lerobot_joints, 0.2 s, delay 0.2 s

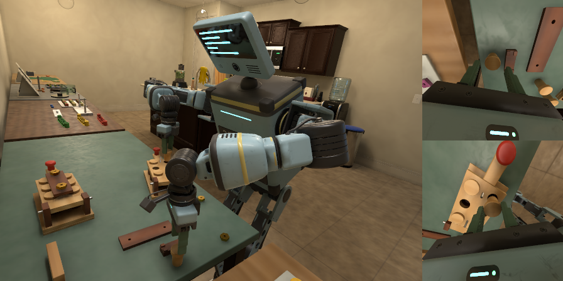R joints 123 57 -97 139 -86 87 -36, 336 -215 135, 0 0 -100, -88 -47 0, 36. L joints 126 36 -116 88 -79 72 29, 557 231 79, 0 0 -100, -31 -95 0, 55. Torso joints 434. Base. Camera 831 620 512, -64 -71 -31, -76 64 10
{"right_j1.pos": 122.7, "right_j2.pos": 56.8, "right_j3.pos": -97.0, "right_j4.pos": 138.7, "right_j5.pos": -86.2, "right_j6.pos": 86.6, "right_j7.pos": -36.5, "right_grip.pos": 33, "left_j1.pos": 125.5, "left_j2.pos": 36.4, "left_j3.pos": -115.6, "left_j4.pos": 87.7, "left_j5.pos": -79.1, "left_j6.pos": 72.2, "left_j7.pos": 29.4, "left_grip.pos": 50, "t1.pos": 434.5, "forward.pos": 0.0, "left.pos": 0.0, "turn_left.pos": 0.0}

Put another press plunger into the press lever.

{"right_j1.pos": 122.0, "right_j2.pos": 57.1, "right_j3.pos": -97.4, "right_j4.pos": 138.7, "right_j5.pos": -87.1, "right_j6.pos": 86.3, "right_j7.pos": -36.6, "right_grip.pos": 24, "left_j1.pos": 125.5, "left_j2.pos": 36.4, "left_j3.pos": -115.6, "left_j4.pos": 87.7, "left_j5.pos": -79.1, "left_j6.pos": 72.2, "left_j7.pos": 29.4, "left_grip.pos": 50, "t1.pos": 434.5, "forward.pos": 0.0, "left.pos": 0.0, "turn_left.pos": 0.0}
